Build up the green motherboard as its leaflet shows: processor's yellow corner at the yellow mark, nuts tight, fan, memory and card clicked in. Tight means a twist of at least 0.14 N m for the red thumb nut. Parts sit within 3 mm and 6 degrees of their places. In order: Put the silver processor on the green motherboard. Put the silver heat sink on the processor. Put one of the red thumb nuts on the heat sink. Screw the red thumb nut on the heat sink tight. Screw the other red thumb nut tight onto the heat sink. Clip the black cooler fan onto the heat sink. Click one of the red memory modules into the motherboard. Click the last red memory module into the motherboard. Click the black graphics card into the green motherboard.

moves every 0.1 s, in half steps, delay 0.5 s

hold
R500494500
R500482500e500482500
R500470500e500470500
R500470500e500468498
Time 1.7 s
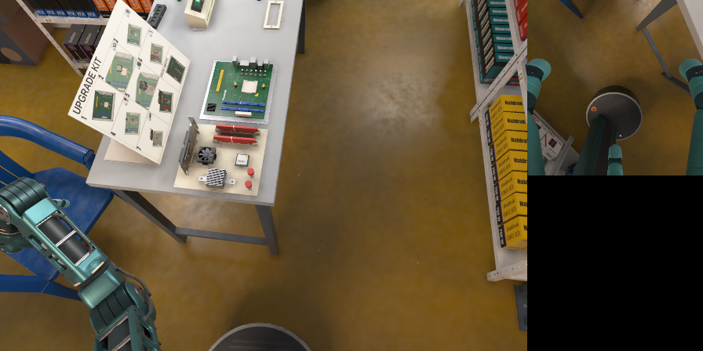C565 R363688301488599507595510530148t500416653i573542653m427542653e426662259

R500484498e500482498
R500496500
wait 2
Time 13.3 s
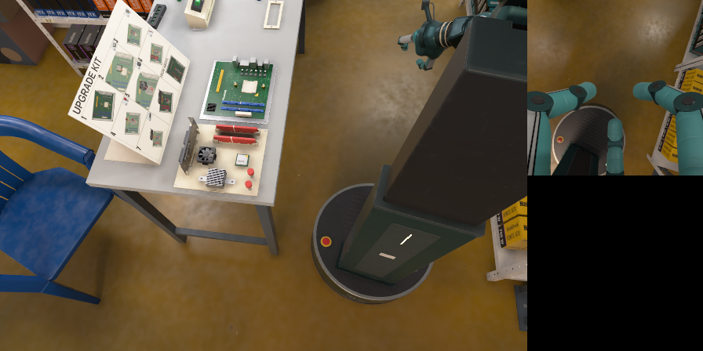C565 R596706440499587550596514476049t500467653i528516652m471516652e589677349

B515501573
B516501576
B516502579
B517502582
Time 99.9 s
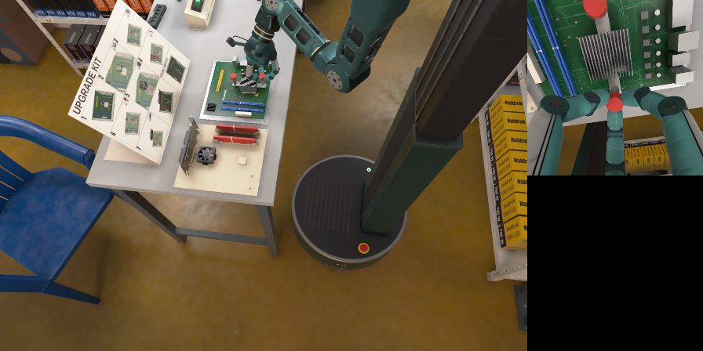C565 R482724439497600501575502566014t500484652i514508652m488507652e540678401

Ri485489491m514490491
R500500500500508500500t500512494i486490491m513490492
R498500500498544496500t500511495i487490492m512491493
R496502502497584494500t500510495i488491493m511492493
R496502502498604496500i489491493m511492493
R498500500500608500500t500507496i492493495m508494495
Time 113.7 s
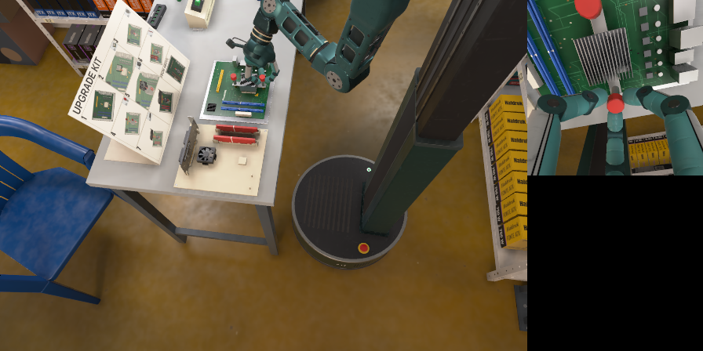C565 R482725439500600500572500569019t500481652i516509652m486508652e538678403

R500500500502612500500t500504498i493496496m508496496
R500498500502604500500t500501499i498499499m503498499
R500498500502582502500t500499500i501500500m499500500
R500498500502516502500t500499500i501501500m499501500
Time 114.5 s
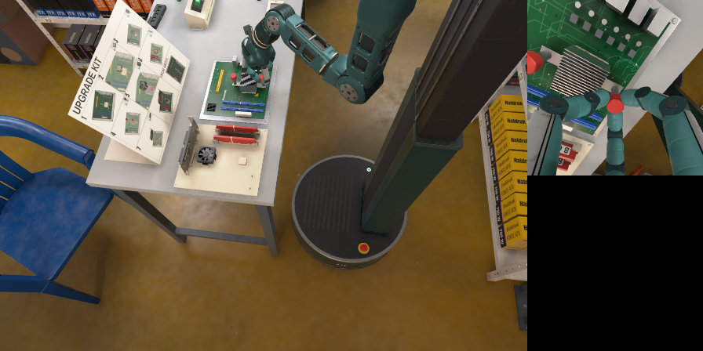C565 R482725439501600499597499476016t500483651i514508651m487508652e547679393

R500500500498388500500t500500501i500500501m501499501
R500500500498396500500t500498501
R500498502498418500500t500501500i496498499m504498499
R500500502498484500500t500506498i491495496m509495495
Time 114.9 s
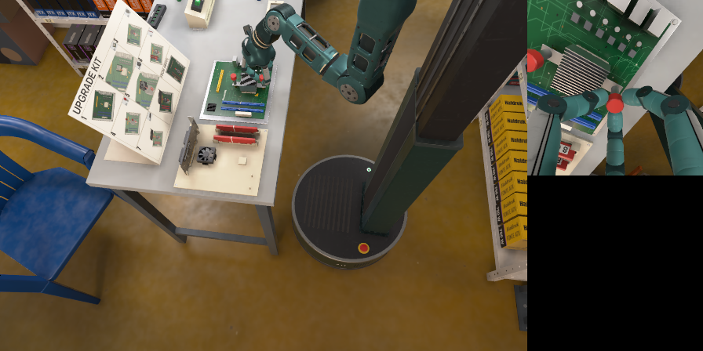C565 R482725439501600500600499497019t500482651i516509651m485509652e546679394

R498500500500552498500t500509496i488493494m512493493
R500500498500592498500
R500498498500608500500t500506497i492495495m510494494
R500498498502612500500t500507497i490495495m511494494
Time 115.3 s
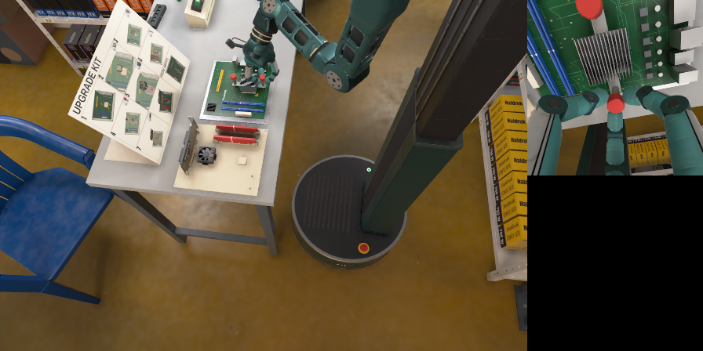C565 R482725439500600500572500570019t500482652i516509652m486508653e538678403

R500500500502612500500t500505498i493496496m508495496
R500498500502604502500t500502499i497499499m503498499
R500498500502590502500t500499500i501500500m499500500
R498498500502554502500t500499500i501501500m499501500
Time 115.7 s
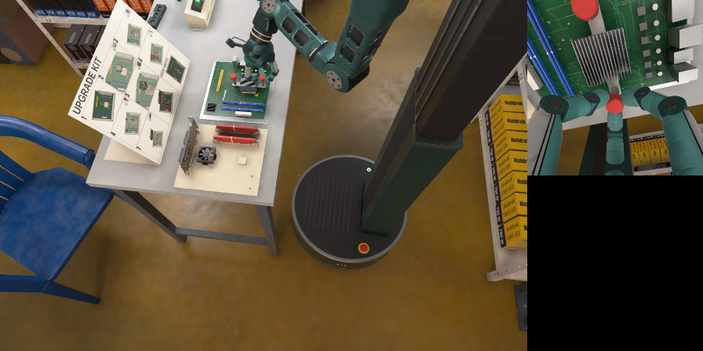C565 R482725440501600500585499553015t500483651i514508651m487508652e540678401

Rt500499500
R500500500
Rt500501500
hold
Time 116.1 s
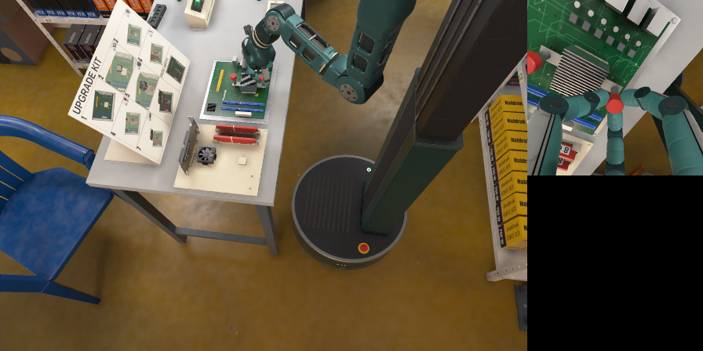C565 R482725439501600499597499476016t500483651i514508651m487508652e548679392

hold
R502500500500464498500
R502502500500426498500
R500502500500404498500
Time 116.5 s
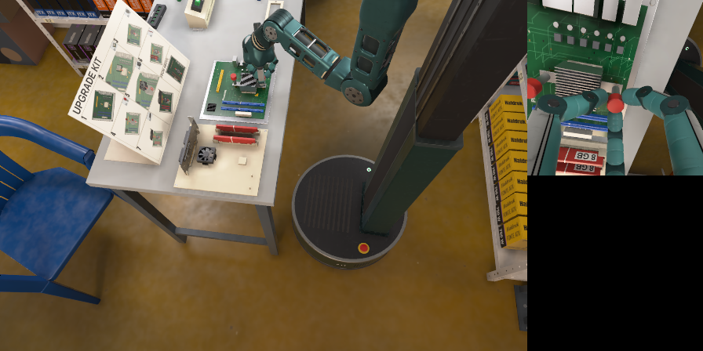C565 R482725440500600500589500454019t500481652i516509652m485509652e549679391

R500500500498394500500
R500500502498388500500t500501499
R500500502498388500500t500499500i501501501m502499500
R500498502500396500500t500502499i497498499m505497498
R500498502498418500500t500506498i492495496m509495495
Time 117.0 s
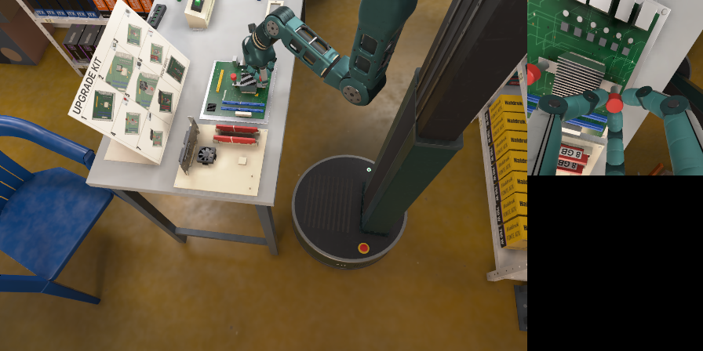C565 R482725439501600500598499478019t500482652i516509652m485509652e548679392

R500500500498484500500t500509496i488493494m512493493
R498500500500552500500t500508497
R500498500502592500500t500506498i492495496m509495496
R500498500502608500500t500505498i494496497m507496496
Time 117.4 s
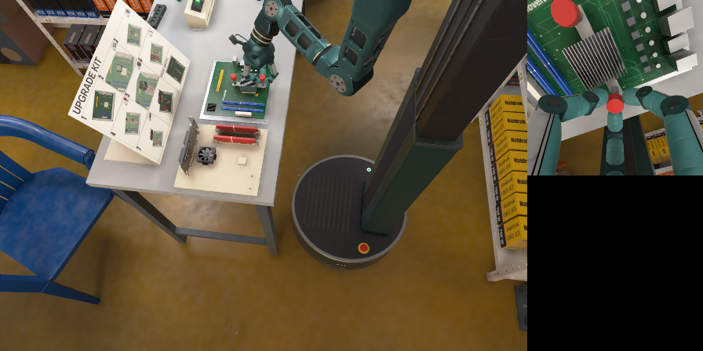C565 R482725439501600500584499555019t500482652i516509652m486508652e540678401

R500500500502614500500t500506497i492496496m508495495
R500500500502612500500t500505498i494496497m507496497
R500498500502602500500t500502499i498499499m502499499
R500498502502580502500t500499500i501500500m499500500
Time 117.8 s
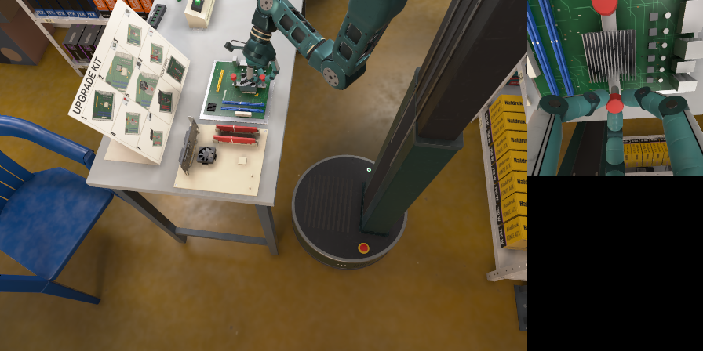C565 R482725440501600500574500567015t500483651i514508651m487507651e539678403

R500500502500516502500t500499500i501501500
R500500500500450500500t500499500m499500500
R500500500500408498500t500499500
R500500500500392500500
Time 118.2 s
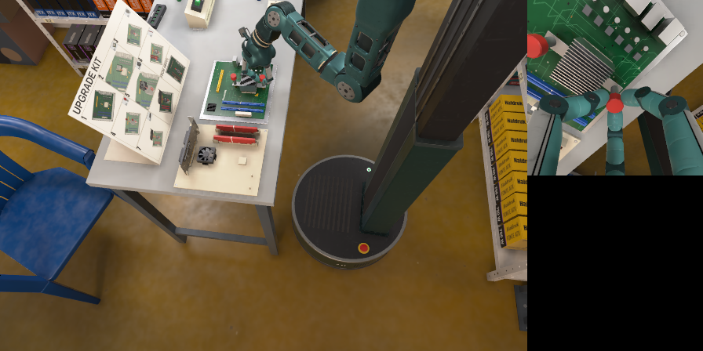C565 R482725439501600500600499493015t500483651i514508651m487507652e546679394

R500500500498388500500
R500500500498388500500t500501501i499500501m502499500
R500500500498396500500t500503501i497499501
R500500500496418500500t500504500
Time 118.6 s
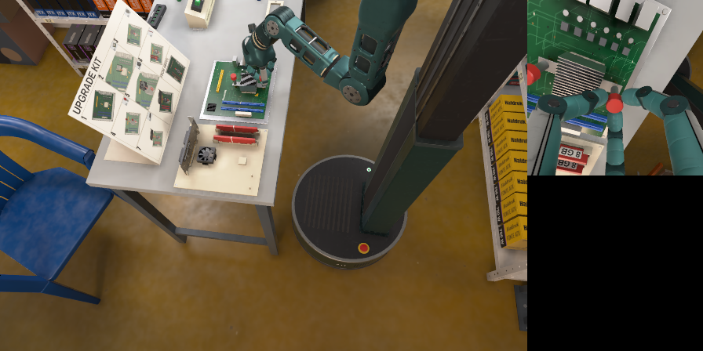C565 R482725439501600500597499478019t500481652i515509652m486508652e548679392

R500500500498482498500t500502499i497498498m504498498
R500500500498550498500t500505497i492496495m509495495
R500500498500592500500t500506496i491495494m511494494
R500498498502608500500t500505497i493496496m509495495
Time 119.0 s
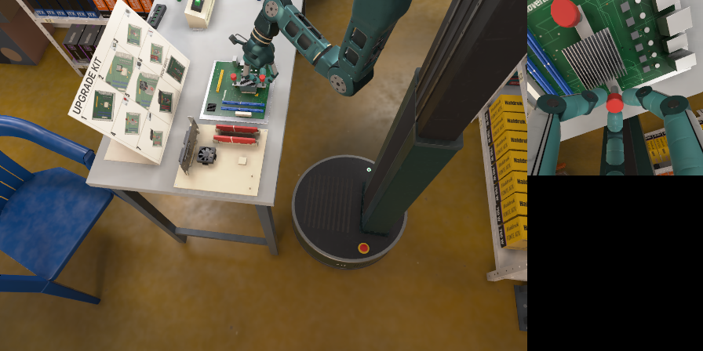C565 R482725440501600501584499555019t500481652i516509652m485508652e541678400

R500498498502612500500t500506497i492496496m509495495
R500498500502612502500t500505498i493496497m507496496
R500498500502604502500t500502499i498499499m502499499
R500498500502582502500t500499500i501500500m499500500
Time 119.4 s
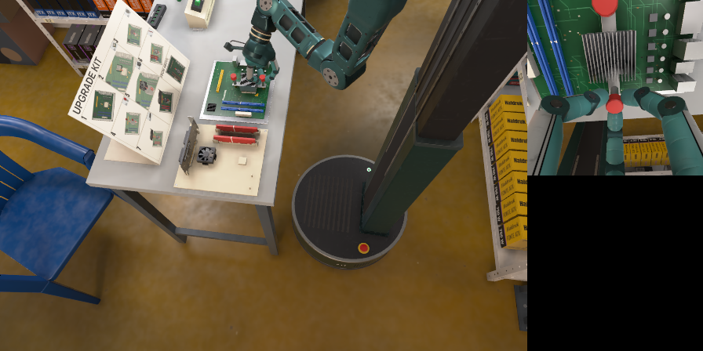C565 R482725440501600500573499568016t500483652i514508652m487508652e538678403

R500498500502518500500t500499500i501501500
R500498500500450500500t500499500i501501500m499501500
R500500500500408500500t500499500
R500500500500392500500
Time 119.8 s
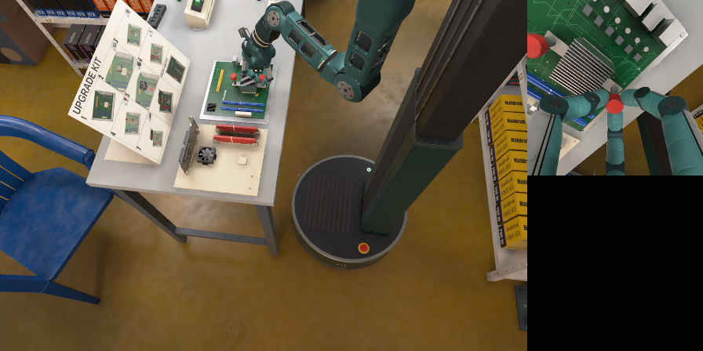C565 R482725440501600500600499494015t500483651i514508652m487507652e546679394

R500500502498386500500
R500500502498388500500t500501500i498499500m502499500
R500500500498398500500t500504501
R500500500498418500500i498499500
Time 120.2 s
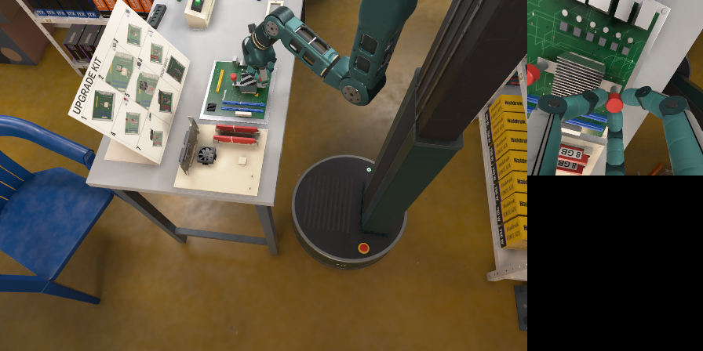C565 R482725439501600500597499477019t500481652i515509652m486508652e548679392

R498500500498482500500t500500499i498499499m502499499
R500500500500550498500t500503497i493496496m507496496
R502500500500592498500t500506496i490494494m511494494
R500500498500608500500t500506497i493496496m509495495
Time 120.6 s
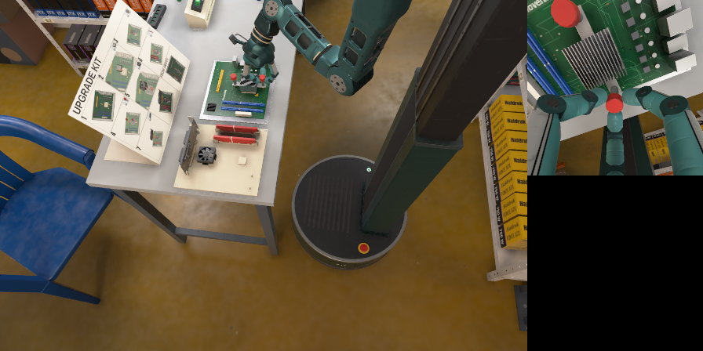C565 R482725440501600501584499555019t500481652i515509652m485509652e540678400

R500498498502614502500t500506497i492496496
R500498498502612500500t500505498i494496497m507496496
R500498500502604500500t500502499i498499499m502499499
R500498500502584502500t500499500i501500500m499500500
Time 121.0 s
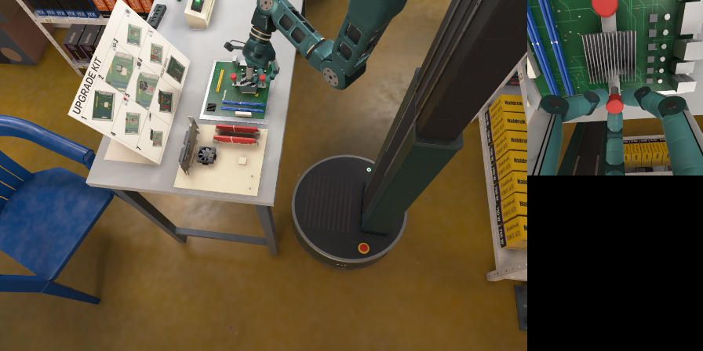C565 R482725440501600500573499568016t500482652i514508652m486508652e538678403

R500498500502518502500t500498500i501501500m499501500
R500498500502448500500t500499500
R500500502500408500500
R500500502500392500500
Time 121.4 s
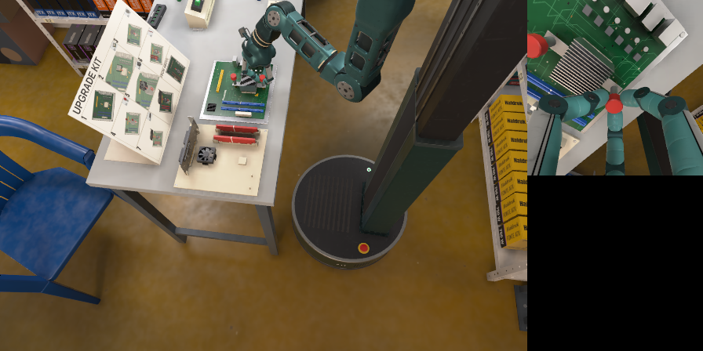C565 R482725440502600499600498494015t500483651i513508651m487507651e546679394

R498500500500388500500
R498500500498390500500t500501501i499500501m501500501
R500500500498396500500t500503501i502501501
R500500502498418500500t500504501
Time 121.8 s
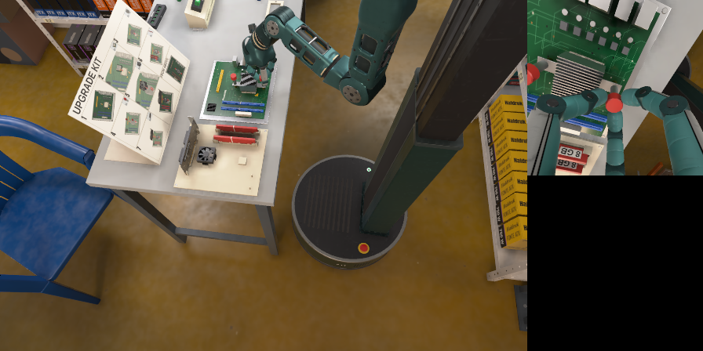C565 R483725439501600500598499478019t500481652i515509652m486508652e548679392

R500500500498484500500t500501499i497498498m503498498
R500500500500552498500t500504497i491495496m507496496
R502500500500592498500t500508495i487493494m512493493
R500498500500606500500t500507497i491495496m510494495
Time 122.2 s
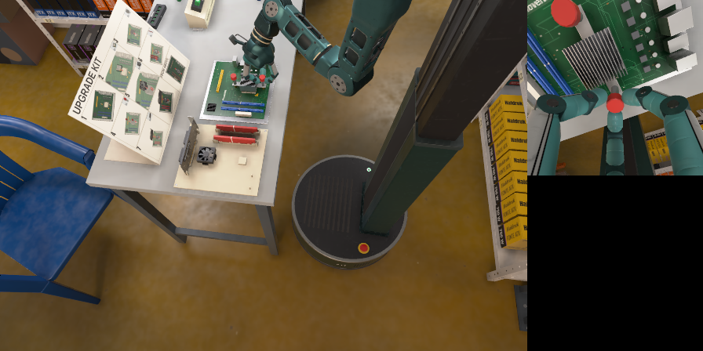C565 R482725439501600501584499554019t500481652i516509652m485508652e540678400

R500498500502612502500t500507496i491495495m510494494
R500498500504612500500t500506497i493496496m508495496
R500498500502604500500t500502499i498499499m503498499
R500498500502584502500t500499500i501500500m499500500
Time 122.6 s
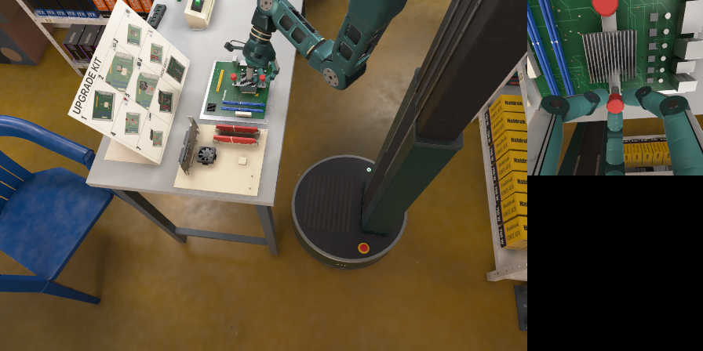C565 R482725440501600500574499567016t500483652i514508651m486508652e538678403

R500498500502518502500t500499500i501501500m499501500
R500498500502450500500t500499500
R500500502500408500500
R500500502500392500500
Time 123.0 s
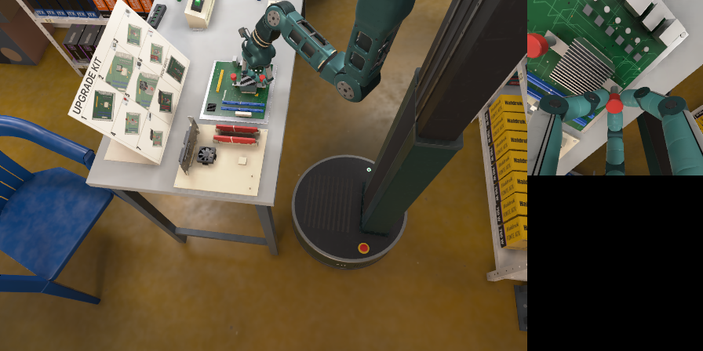C565 R482725440502600500600498494015t500483651i513508651m487507651e546679394

R500500500498386500500
R500500500498388500500t500501501i500500501m501499501
R498500500498396500500t500500501m501499500
R498500500498418500500t500504498i495497497m505497497
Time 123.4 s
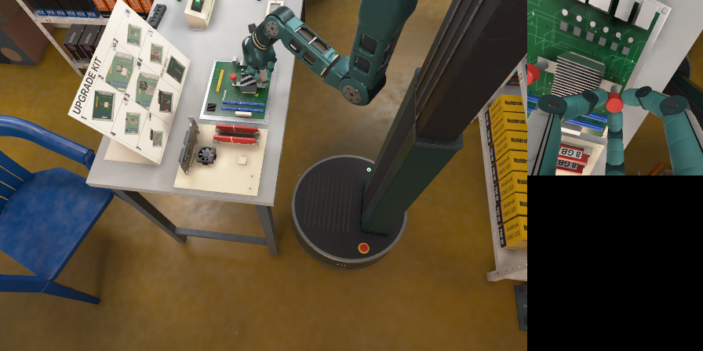C565 R482725439501600500597499477019t500481652i515509652m486508652e548679392

R500500500498484500500t500509496i489494494m511494494
R500500500500552500500t500509496i488493494m512493494
R500498500500592498500m512493494
R500498500500608500500
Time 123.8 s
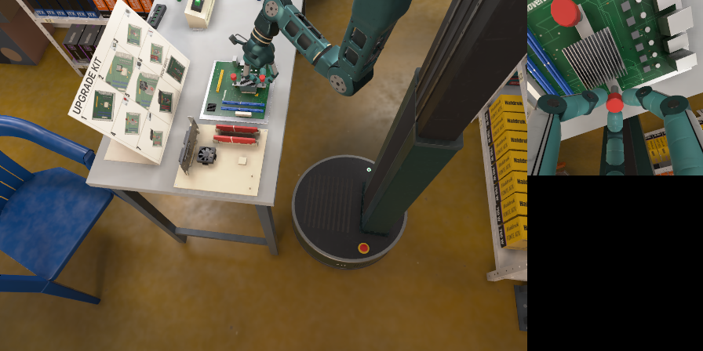C565 R483725439501600501584499555019t500481652i516509652m486508652e540678400

R500498500502612500500
R500498500502612500500t500506498i492495496m509495496
R500498500502602500500t500502499i497498499m503498499
R502498500504588502500t500499500i501500500m499500500
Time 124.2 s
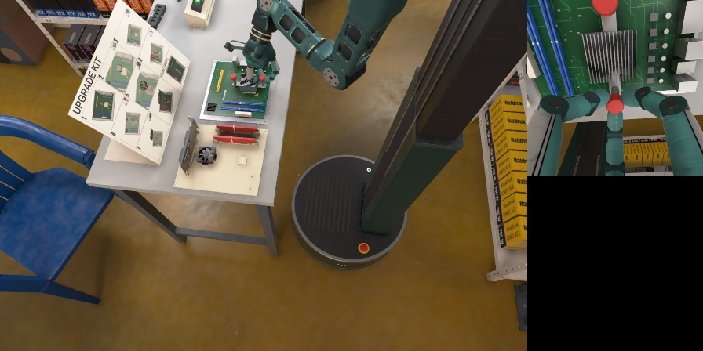C565 R482725440501600500574500567015t500484651i514508651m487507652e539678403

R500500500504554502500t500499500i501501500
R500500500t500499499m499500499
hold
hold
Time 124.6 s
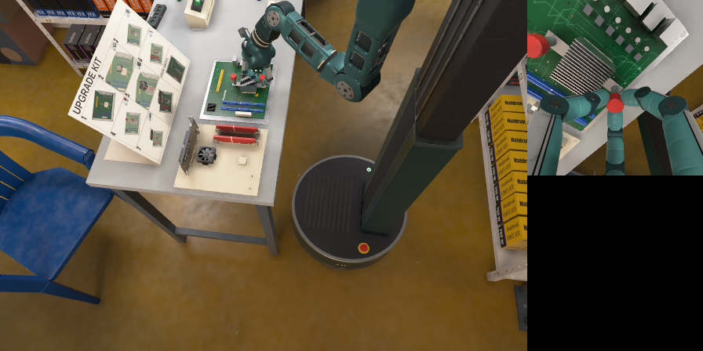C565 R482725439501600499600498494015t500484652i514508652m487507652e546679394

R500500500498464498500
R500500500498426498500
R500500502498402500500
R500500502498392502500t500501501
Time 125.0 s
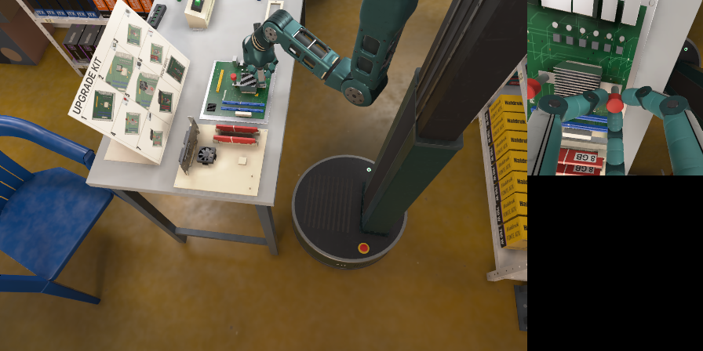C565 R482725439500600501589500454018t500482652i515509652m485508652e549679391

R500500502498388502500
R500500502498390500500t500500501i499499500m501499500
R500500502498396500500
R498500500498418500500t500504498i494496497m506497497
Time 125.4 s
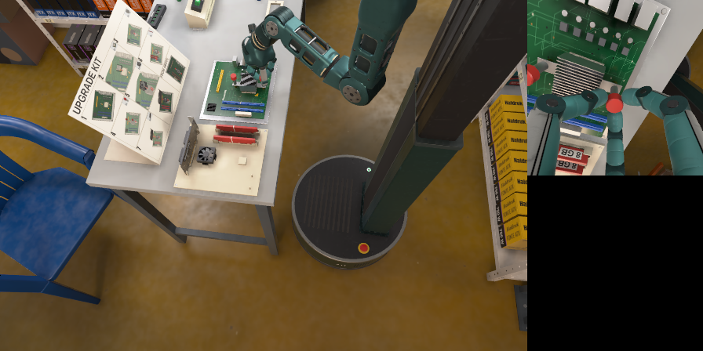C565 R482725439501600500598499478019t500481651i515509652m485509652e547679393

R500500500500484500500t500508497i489494495m510494495
R500500500500550498500t500509496i489493494m511493494
R500498500500592498500
R500498498500608500500
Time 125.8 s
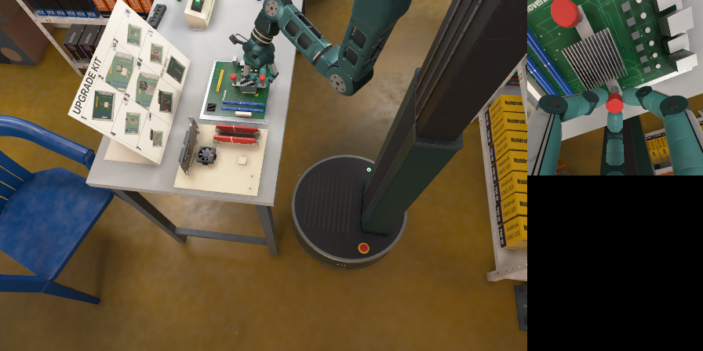C565 R482725440501600500584500555019t500482652i515509652m485508652e540678401

R500498500502612500500t500507497
R500498500502612500500t500505498i492496496m508495496
R500498500502604500500t500502499i497499499m503498499
R500498500502582500500t500499500i501500500m499500500
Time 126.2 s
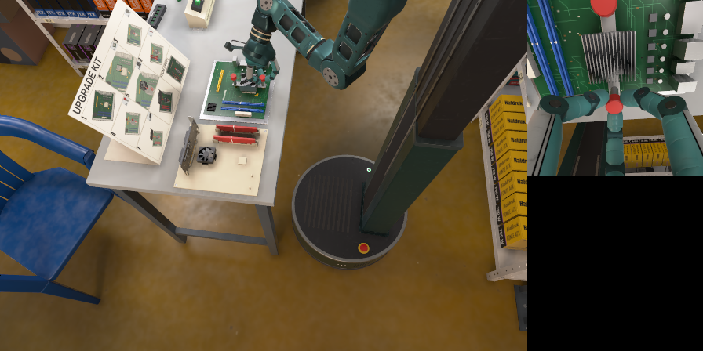C565 R482725440501600500574500568015t500483652i513508651m487508651e538678403

R500500500502516500500t500499500i501501500m499501500
R500500500500450500500
R500500500500408500500
R500500500500392502500
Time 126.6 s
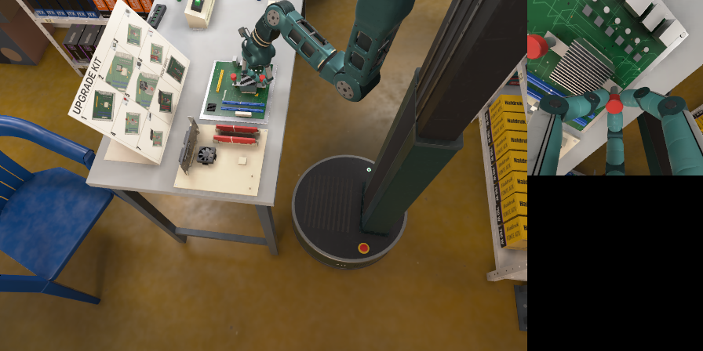C565 R482725440501600499600499494015t500483652i513508651m486508651e546679394

R500500500498386502500
R500500500498388500500t500499501i499499501m501499501
R498500502498398500500t500501499i498499499m502499499
R498500502498418500500t500505498i493496497m507496497
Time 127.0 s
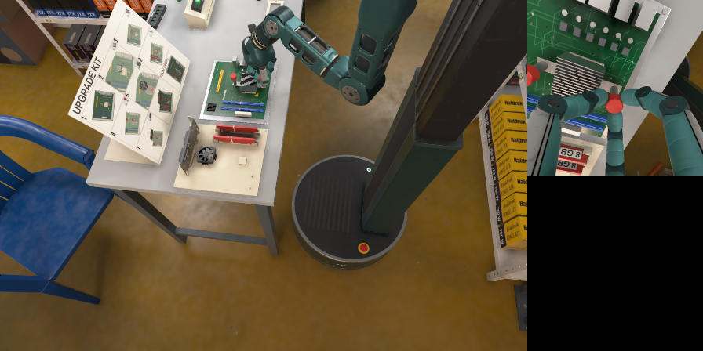C565 R482725440501600500597499478019t500481652i515509652m485509652e547679393

R500500500498482500500t500509496i489494494m511494494
R500498500500552500500
R500498498500594500500m510494494
R500498498500608500500
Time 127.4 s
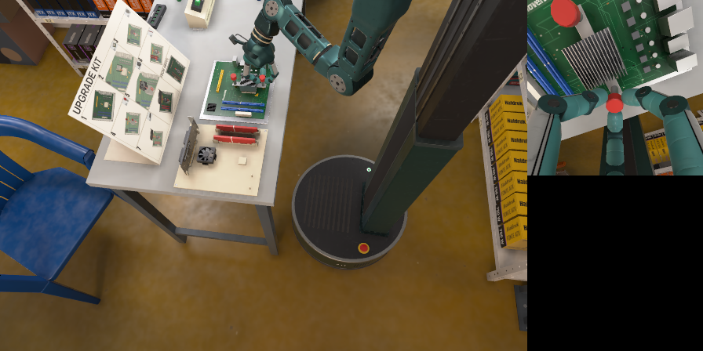C565 R482725440501600500584499555019t500481652i515509652m485509652e540678401

R500498500502612500500
R500498500502612498500t500505498i493496496m507496496
R500498500502602500500t500502499i498499499m503499499
R498498500502582502500t500499500i501500500m499500500
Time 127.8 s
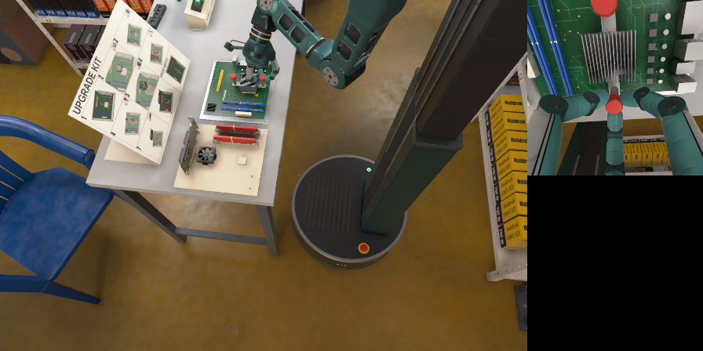C565 R482725440501600500574500568015t500483651i513508651m487508651e538678403

R500498500502518502500i501501500
R500500500500450500500t500499500
R500500500500408498500
R500500500500392500500
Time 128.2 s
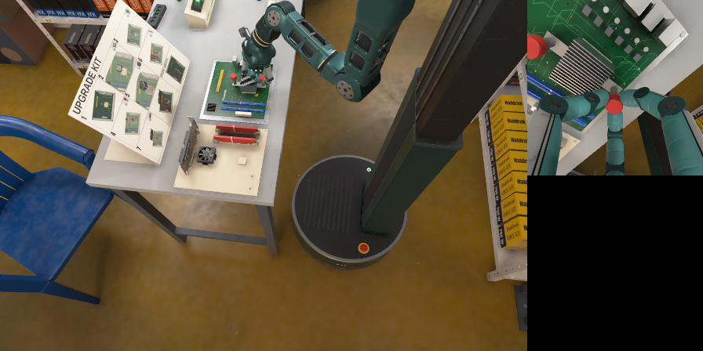C565 R482725440502600499600498494015t500483651i513508651m487508651e546679394

R498500502498386502500
R498500502498388502500t500501501i499500501m501500501
R500500500498396500500t500503501i498499501m499501501
R500500500498418500500t500503501i501501501
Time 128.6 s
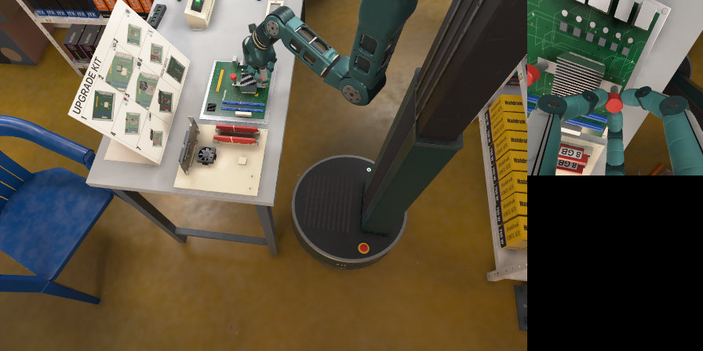C565 R482725440501600500597499477018t500481652i515509652m485508652e547679393

R500500500498482498500t500502499i497498498m504498498
R502500500498550498500t500505496i492496495m509495495
R502500498500592498500t500508495i489493493m513492493
R502498498500608500500i490494495
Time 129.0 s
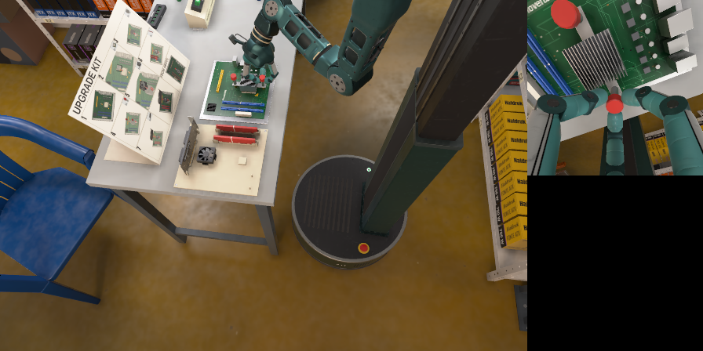C565 R482725440500600500584500555019t500481652i515509652m485509652e540678401

R500498498502612500500m510494495
R500498498502612500500t500506497i493496496m508496496
R500498498502604500500t500502499i498499499m503498499
R500498500502584502500t500499500i501500500m499500500
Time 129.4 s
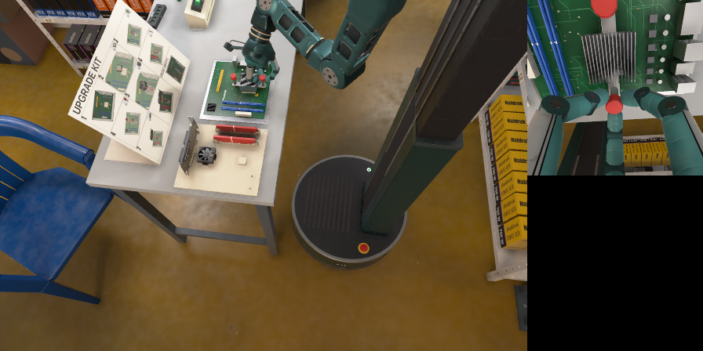C565 R482725440501600500573499568016t500483652i513508651m486508652e538678403

R498498500502518502500t500499500i501501500m499501500
R500498500502450500500
R500500500500408500500
R500502500500392500500
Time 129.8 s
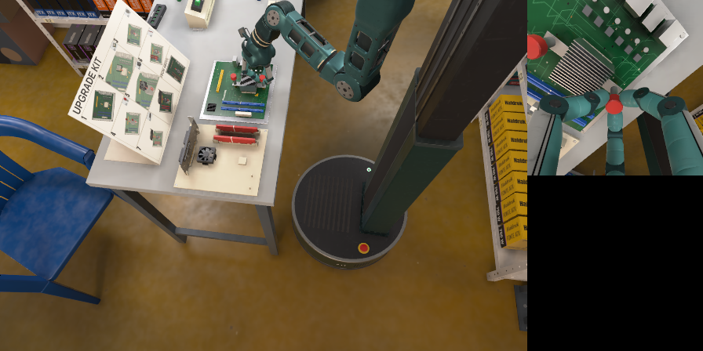C565 R482725440502600499600498494015t500483651i513507651m486508652e546679394

R498500502500386500500
R498500502498388500500t500501501i501501501m501499501
R500498502498398500500t500501500i498499499m502499499
R500498500498418500500t500504498i493496497m507496496
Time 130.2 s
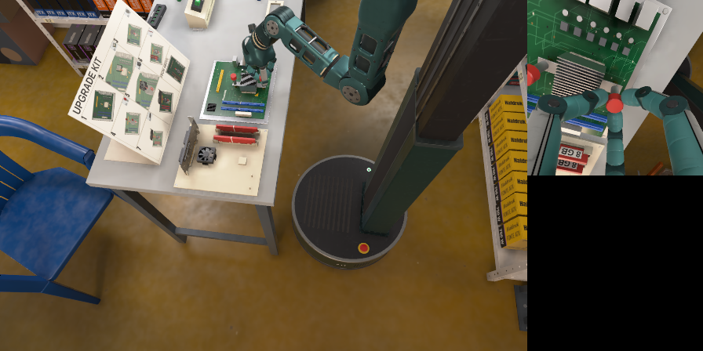C565 R482725440501600500597499478019t500482652i515509652m485509652e547679393

R500500500498482500500t500508496i489494494m511494493
R500500500500550500500
R500498500500592500500m510494495
R500498500500608500500i491495496
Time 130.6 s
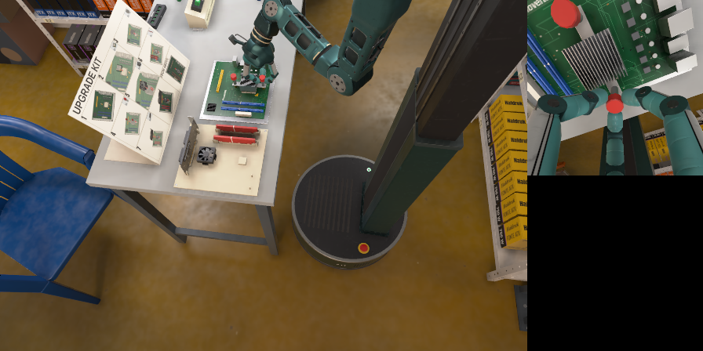C565 R482725440501600500584499555019t500482652i515509652m485509652e540678401

R500498500502614500500
R500500500502612500500t500505498i493496497m507496497
R500500500502602500500t500502499i498499499m502499499
R500498500502582500500t500499500i501500500m499500500
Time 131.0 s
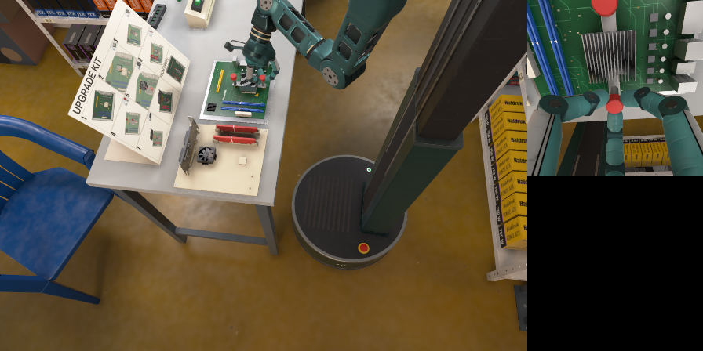C565 R482725440501600500573500568015t500483651i513508651m487508651e538678403

R500500500502518500500
R500500500500450500500
R500500500500408500500
R500500500500392500500
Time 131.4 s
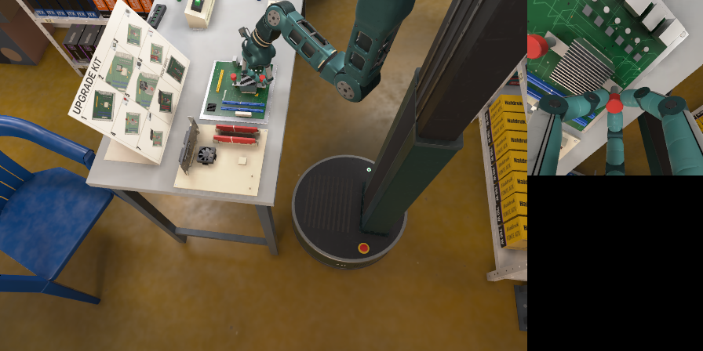C565 R482725440501600499600499494015t500483651i513508651m487508651e546679394

R498500502498386500500
R498500502498388500500t500498501i502501501m501500501
R500500500498398502500t500501500i499499500m501499500
R500500500498418502500t500504498i494496497m506496497
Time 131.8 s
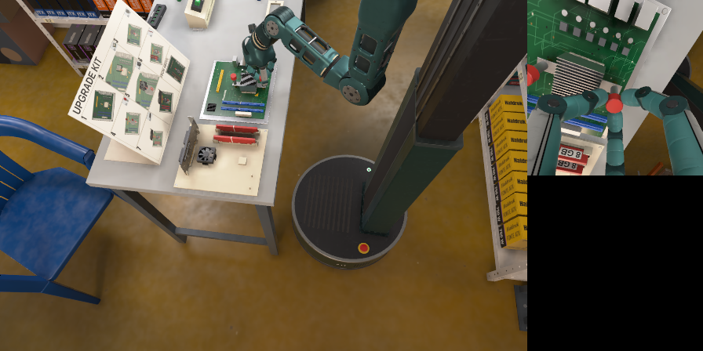C565 R482725440501600500597499478018t500481652i515508651m485509652e547679393

R500500500498482500500t500508496i489494494m511494494
R498500500500550498500t500508497i489494494
R500498500500592498500t500505498i492496496m508495495
R500498500502608500500i494497497m507496496
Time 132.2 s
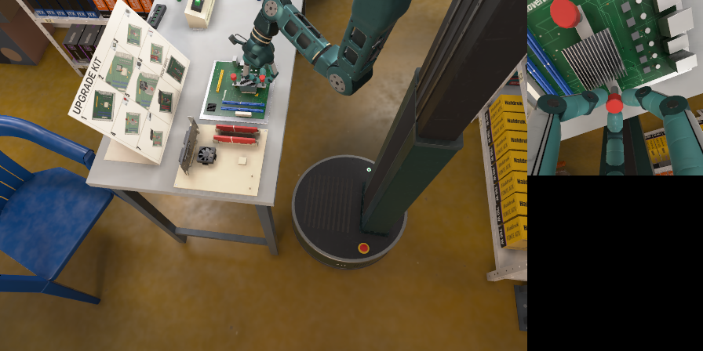C565 R482725440501600500584499555019t500481652i515509652m485509652e540678401

R500498500502614500500i493496497m508495496
R500498500502612500500t500504498i494496497m506496497
R500498500502602500500t500502499i498499499m502499499
R500498500502588500500t500499500i501500500m499500500
